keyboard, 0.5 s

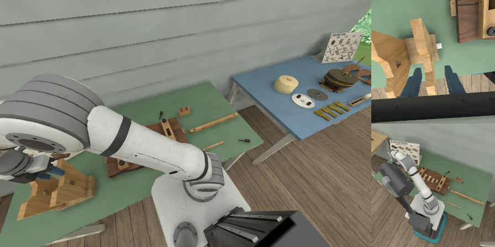R -530 524 124, 0 100 0, 95 0 32, 41. Base. Camera 777, 0 81 59, 100 0 0

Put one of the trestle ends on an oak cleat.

> a9 f3 s11 q3
